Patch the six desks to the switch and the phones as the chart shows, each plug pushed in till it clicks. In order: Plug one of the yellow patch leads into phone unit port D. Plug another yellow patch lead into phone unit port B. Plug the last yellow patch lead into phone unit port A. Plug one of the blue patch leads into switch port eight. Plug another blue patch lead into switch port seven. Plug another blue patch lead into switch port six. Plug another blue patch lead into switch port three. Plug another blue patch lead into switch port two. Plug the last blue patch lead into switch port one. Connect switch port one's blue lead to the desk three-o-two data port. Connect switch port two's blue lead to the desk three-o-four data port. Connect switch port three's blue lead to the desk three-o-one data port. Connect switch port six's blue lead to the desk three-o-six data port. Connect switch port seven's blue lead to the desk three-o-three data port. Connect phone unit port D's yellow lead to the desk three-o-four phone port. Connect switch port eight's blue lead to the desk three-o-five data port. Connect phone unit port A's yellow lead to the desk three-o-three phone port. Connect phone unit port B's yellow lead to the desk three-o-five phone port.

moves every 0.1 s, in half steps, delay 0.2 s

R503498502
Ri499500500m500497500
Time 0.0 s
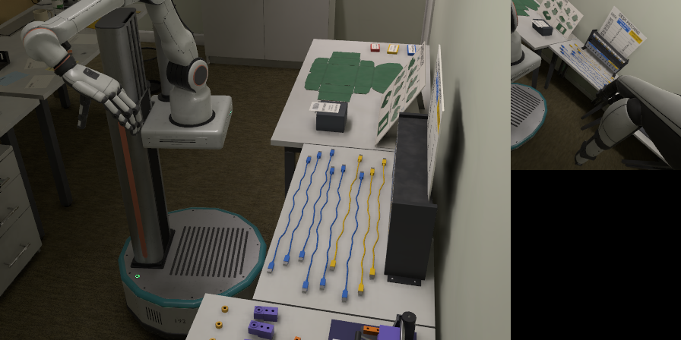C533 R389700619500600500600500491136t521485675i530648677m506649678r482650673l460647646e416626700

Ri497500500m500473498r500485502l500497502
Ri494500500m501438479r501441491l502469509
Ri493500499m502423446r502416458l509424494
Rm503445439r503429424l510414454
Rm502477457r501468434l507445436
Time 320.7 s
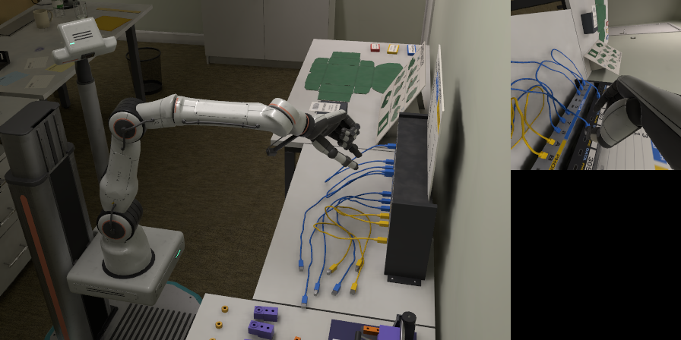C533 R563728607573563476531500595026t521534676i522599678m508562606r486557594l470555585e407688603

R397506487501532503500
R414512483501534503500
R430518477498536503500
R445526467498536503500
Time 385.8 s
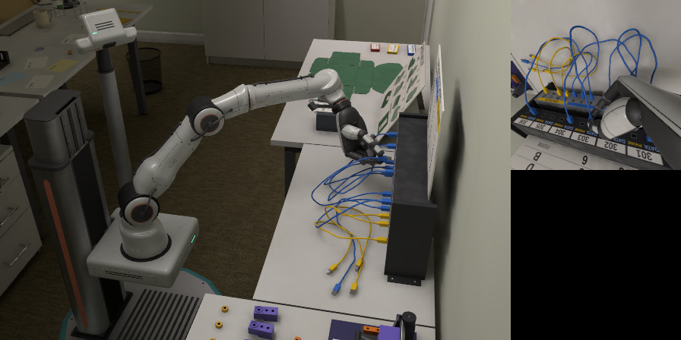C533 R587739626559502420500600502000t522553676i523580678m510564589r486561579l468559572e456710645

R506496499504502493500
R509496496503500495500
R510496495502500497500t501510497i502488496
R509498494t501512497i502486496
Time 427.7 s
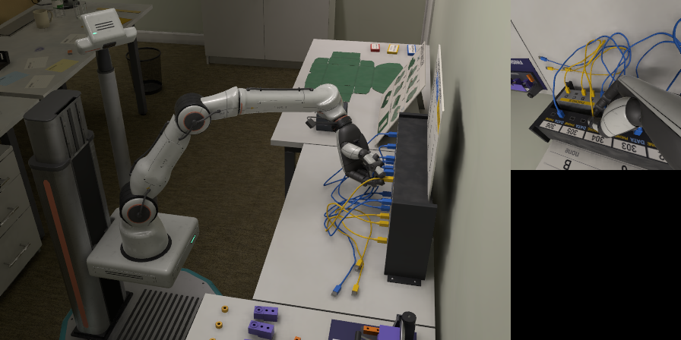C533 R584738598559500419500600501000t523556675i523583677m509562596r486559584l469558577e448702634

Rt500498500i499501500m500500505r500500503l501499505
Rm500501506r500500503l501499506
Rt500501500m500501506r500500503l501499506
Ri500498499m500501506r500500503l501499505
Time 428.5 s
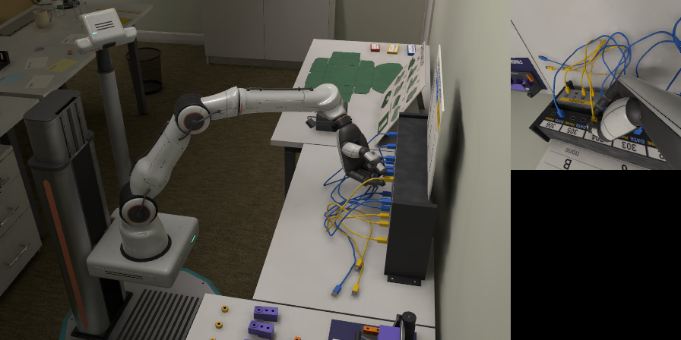C533 R584737598559500419501600501005t521548677i522586678m509561608r486558594l470555589e448702634

R447498547t500490500i498510500l501500499
R427496551500504496500t500486500i499517500m500500498
R415496534506512487500t500489500i499513500m500499497l500500498
R412498508509520478500i500506500m500499497l500500498
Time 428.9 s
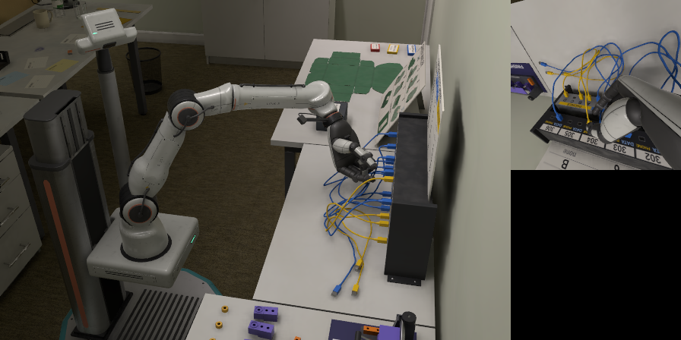C533 R575737605559500419501600501014t521541677i521591678m509563609r486557594l471555589e443699635

R414498490512526474500l500500498
R419498486513526473500l500500498
R421498483513526473500l500501498
R422498481513526473500
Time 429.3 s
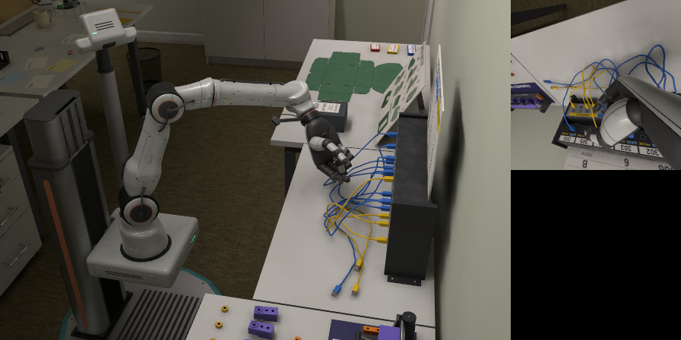C533 R557737607547497412518598506027t521533676i521600678m509562606r486557594l470555587e429692634

R427498480512526474500
R435500480512526474500
R445502475512526474500
R455504469512526474500
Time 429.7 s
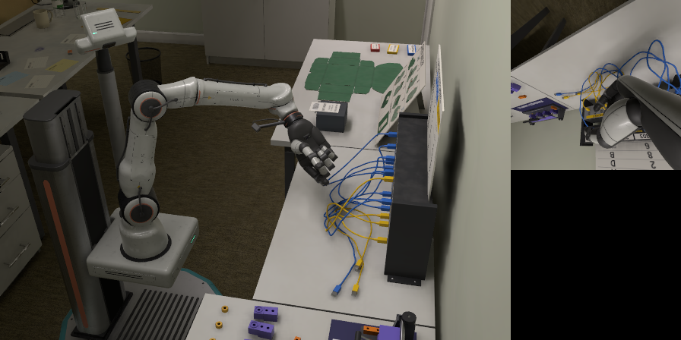C533 R540737603529497404539592509027t521533677i521600678m509562606r486557594l470555585e417689631

R470506465510526473500
R481510462510524473500
R492512457512524474500
R499512452512524474500
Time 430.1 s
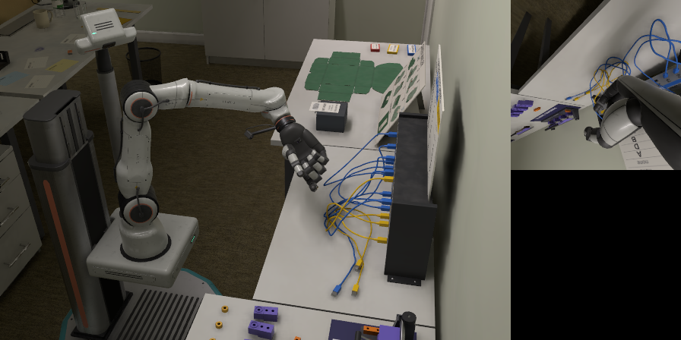C533 R530739596510501401559581507027t521533677i521600678m509562606r486557594l470555585e412688629

R503512450510524473500
R505512451510522473500
R505512451511522471500
R503512450511522471500
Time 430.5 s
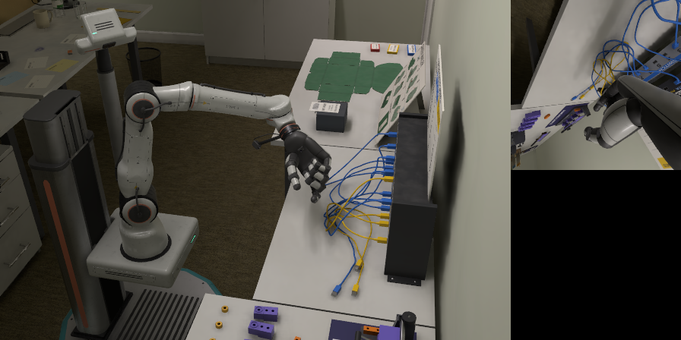C533 R529742586493509401574567501027t521533677i521600678m509562606r486557594l470555585e414688628

R503512450510522473500
R504512448510522473500
R503510450510522473500
R503510450512522474500
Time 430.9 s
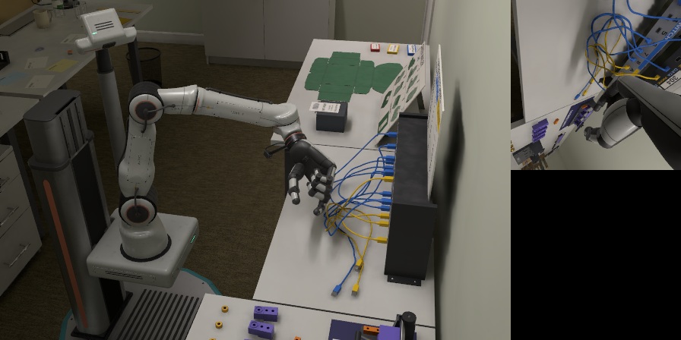C533 R530746575478520405586550491027t521533677i521600678m509562606r486557594l470555585e417688627

R503510450510522473500
R502512449510522473500
R502510449510522473500
R503512447511524471500
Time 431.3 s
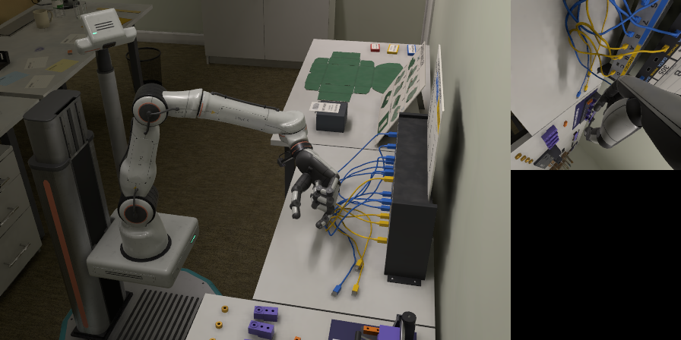C533 R530749565467534412592533478027t521533677i521600678m509562606r486557594l470555585e421689625

R509518449511522471500
R520524446510522473500
R535538444509522475500
R552552441509520475500
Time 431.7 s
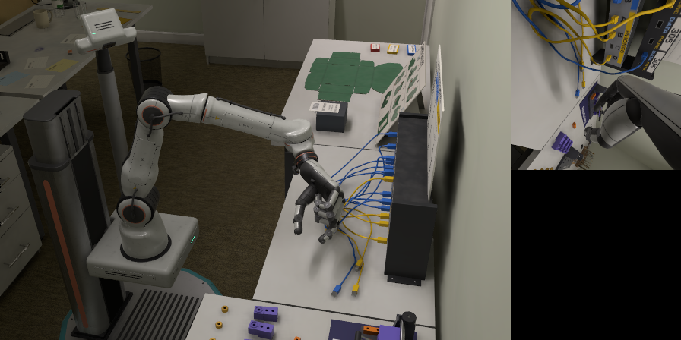C533 R532754554461549422592516464027t521533677i521600678m509562606r486557594l470555585e425690623

R563560445507516478500
R563560453505514482500
R553548465504510486500
R537534476502504489500
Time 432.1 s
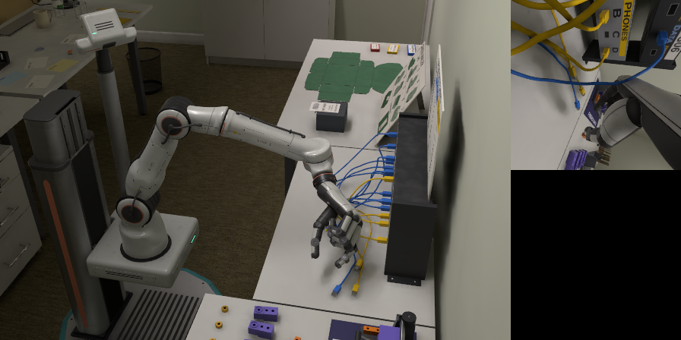C533 R543766542458561432587505450027t521533677i521600678m509562606r486557594l470555585e439696618

R516514489499500494500
hold
hold
hold
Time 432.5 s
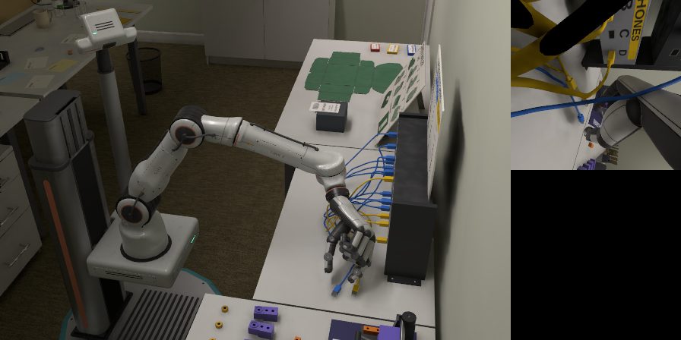C533 R550772538458564435584500446027t521533677i521600678m509562606r486557594l470555585e449702615

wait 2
R500498500
hold
R499498502
hold
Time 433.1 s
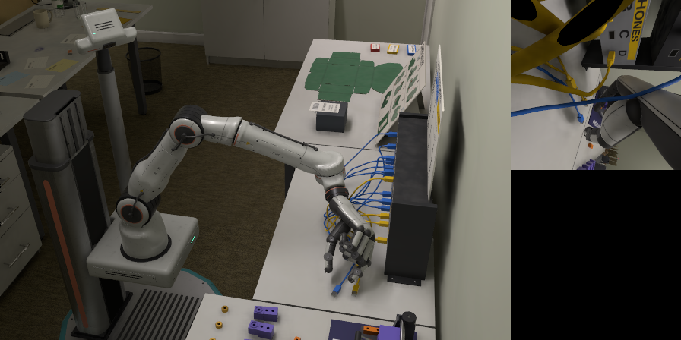C533 R550772538459564435585500447027t521533677i521600678m509562606r486557594l470555585e448702615

hold
R498498499
R497504493501500498500t500506500i500494500
R495510490t500511500i500489500
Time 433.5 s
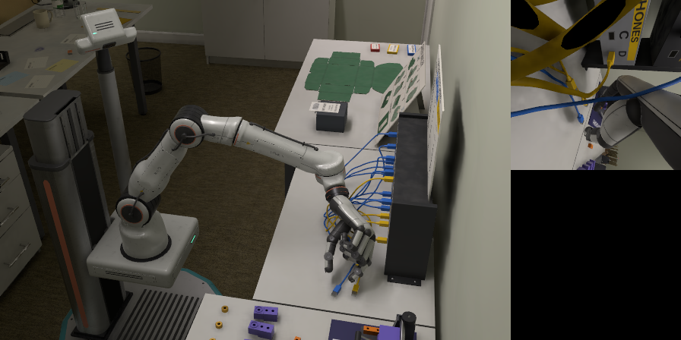C533 R550772538459564435585500447027t521533677i521600678m509562606r486557594l470555585e448702615

R493516489t501505499i501495499m500500499r500500499l500500499
R495516490t501500500i500499500r500500501
R495516492t500502500i500497500r500500501
R496516495t499502501i499497501r500500501l501500500
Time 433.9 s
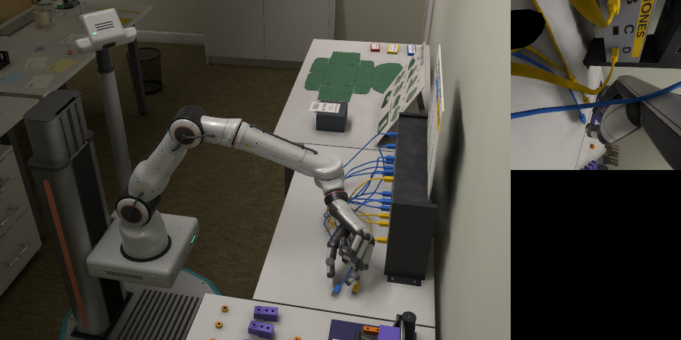C533 R550775536459564435585500447015t522541676i522592678m509562605r486557593l469555585e448702614

R498518496t500504500i500496500m500500501
R497518498t500505499i500494499m499500500r500500499
R498516499t500502500i500499500m499500501
R498514499
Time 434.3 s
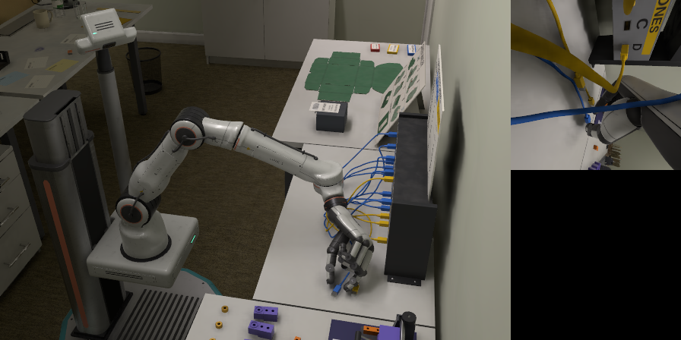C533 R549779535459564435585500447012t521543677i522590678m509561605r486557594l470555584e449703614

R498508499
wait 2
Rt501499500
Rt500502500i500498500
Rt500505500i500495500
hold
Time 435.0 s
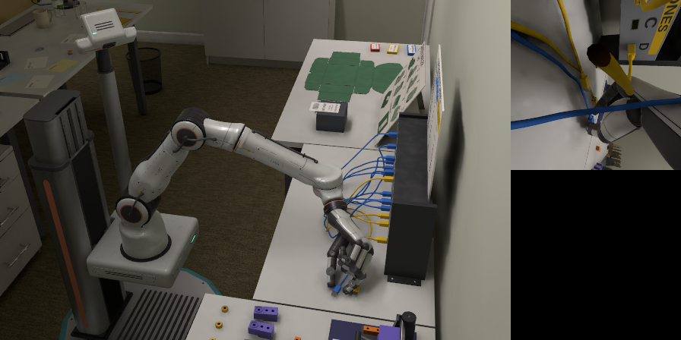C533 R549781535460564435585499447009t521544677i522588678m509561606r486557594l470555584e450703613

R496502500502502501500t501505500i501494500
Rt500504500i501493500
Rt500504500i501493499
Rt500502500
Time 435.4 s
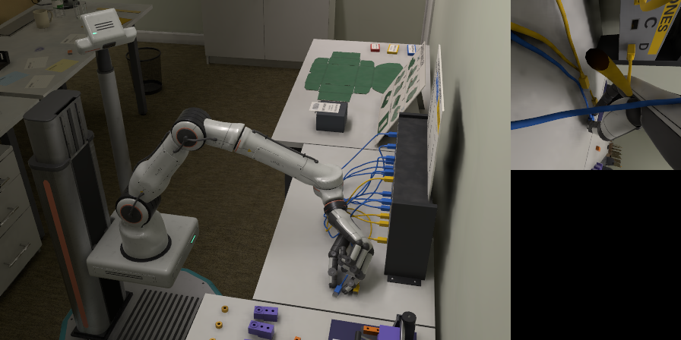C533 R549781535459564435585500447002t521550677i522585679m508561606r486557594l470555584e450703613

Rt501507498i502490497m500500498r500500499l500500499
Rt502514495i503483494m501499495r500500496l500500497
Rt502520493i504477492l501501496
Rm500500495r500500496l501501496
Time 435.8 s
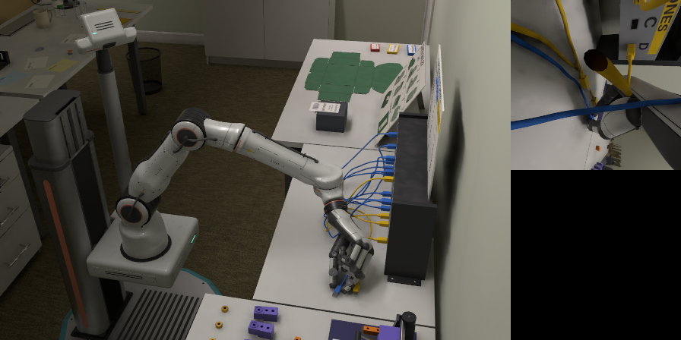C533 R549781535459564435585500447000t521551677i522583679m508562605r486557593l470555584e450703613

Rm500500495r500500496l501501496
Ri504478492r500500496
Rm500500496r500501496l500501497
Rm500500496r500501496l500501497
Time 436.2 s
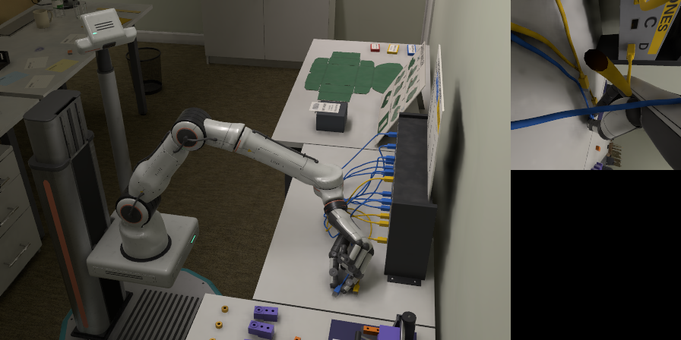C533 R549781535459564435585500447000t521552676i522581679m509561598r486557588l470557578e450703613

R497502501
R497492501m500500496r500501496l500501497
R494480501
R486464508503494499500t502516494i503481493m500501496r499501497l500501498
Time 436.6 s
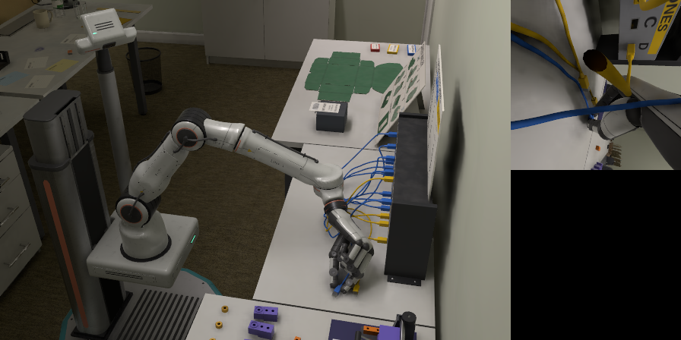C533 R549781535459564435584500446000t521552676i523581679m509561594r486558583l470558575e450703613

R471454515504488498500t501510497i501487496r499502498l500501498
R450458527509478496500t501509497i501488496m500502498l500501499
R433470535512470496500t501512497i502487496r500502499
R422474541512466496500t502514496i503484495m500501499r500502499
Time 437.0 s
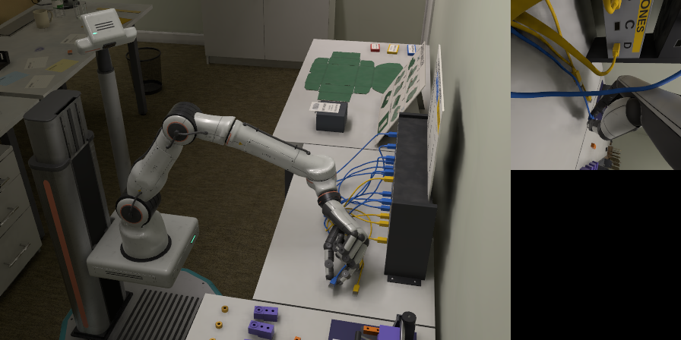C533 R546774537464566434588500452000t521551676i522581679m509563590r486559580l469559572e444699615

R423478543514466497500t502516495i503483494
R427476544515468498500t502518494i503481493
R432474540515468498500t502520493i503479492
R445474538514468497500
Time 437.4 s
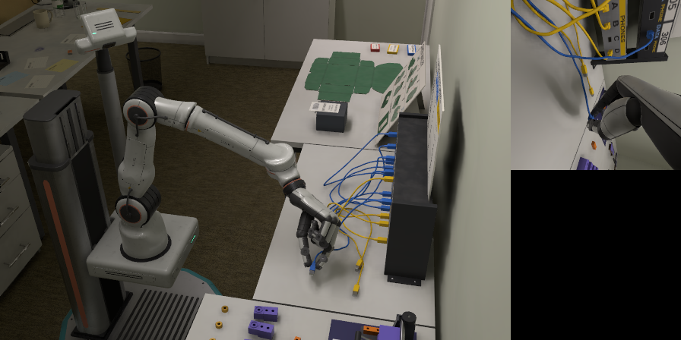C533 R531769546483572433597501477000t522551676i523581679m509564589r486561579l469560572e417689620

R456472539513468499500
R468472539512470500500
R479472537511472502500
R486470536509470501500
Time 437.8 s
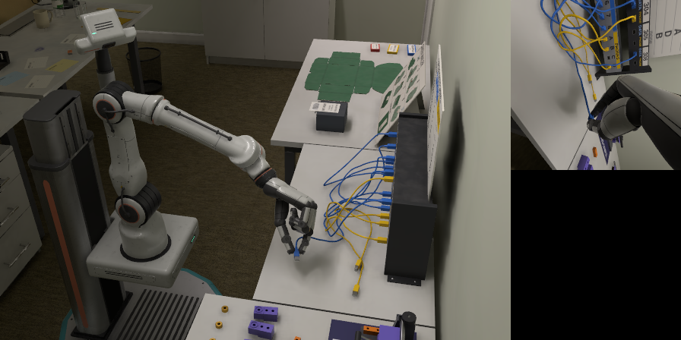C533 R521764555500577437600501501000t522552676i523581679m509564589r486561579l469560572e395687626

R496468540508468503500
R504464543508466503500
R511462542508464503500
R513460544508464503500
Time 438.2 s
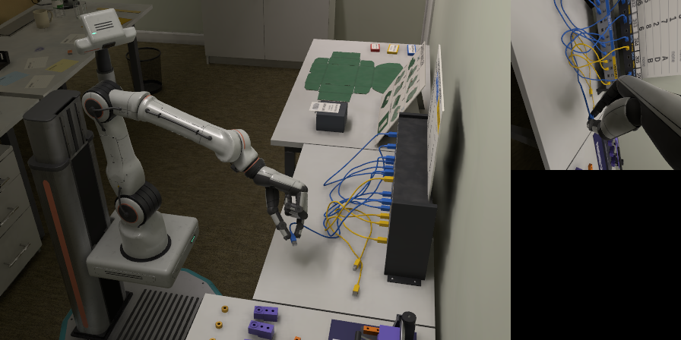C533 R519758564514580442597501525000t522552676i523581679m509564589r486561579l469560572e386688630

R516460546508464503500
R516460546508462503500
R515462543508462503500
R515462543508464503500
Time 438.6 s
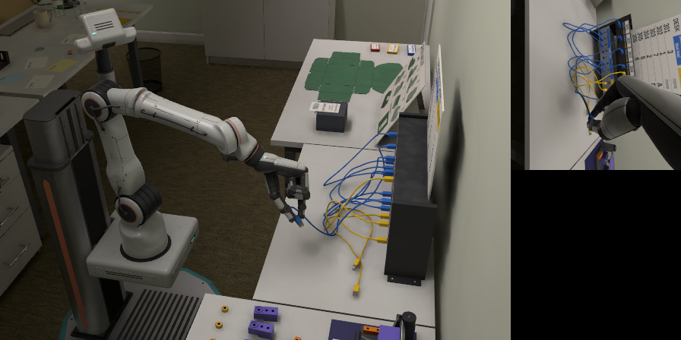C533 R522750574527582450587502549000t522552676i523581679m509564589r486561579l469560572e386688631

R517462544506462502500
R521462542504462500500
R529466537504464500500
R538472534502464497500
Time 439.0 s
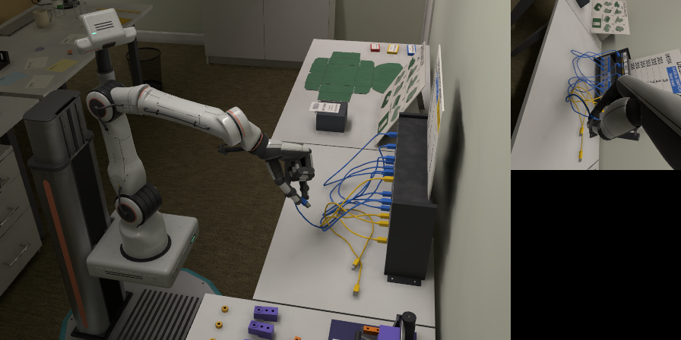C533 R526741584538584462570501572000t522552676i523581679m509564589r486561579l469560572e390687629

R551480528499464490500
R559486519497466486500
R569492511495470482500
R576498503493472477500
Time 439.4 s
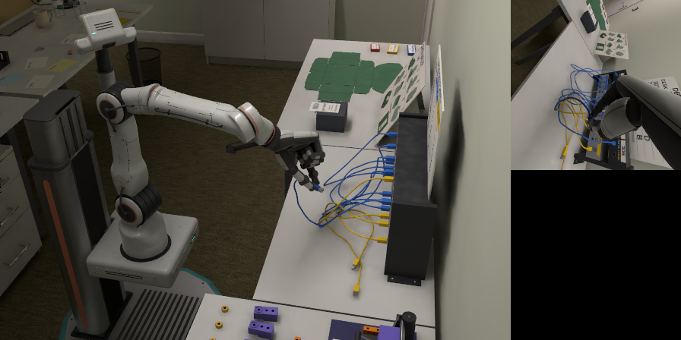C533 R536736591550582472549500587000t521552676i523581679m509564589r486561579l469560572e398687625

R579504498491474473500
R573506494491480473500
R557506496494484480500
R535504496497490486500
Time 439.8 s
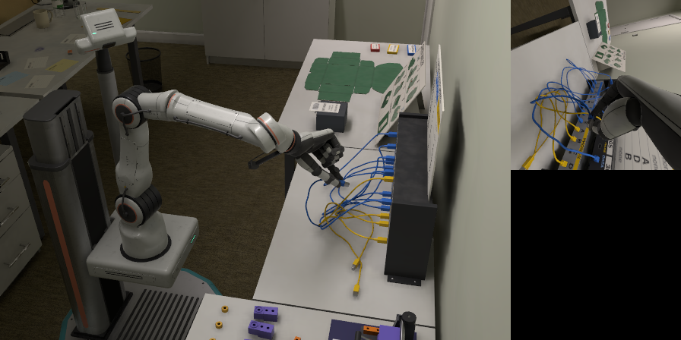C533 R554735593568571480530499595000t521552676i523581679m509564589r486561579l469560572e410687619

R517500496498496492500
Rt502518494i503481493
R497498501t502512496i502487495
Rt502509498i502490497
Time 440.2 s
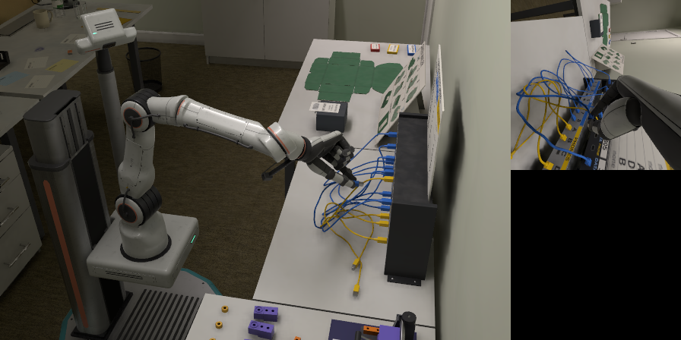C533 R561736592574565482524499597000t521552676i523581679m509564589r486561579l469560572e416689616

hold
R500498500t502510497
R511498498i501490497
R528498494501500498500
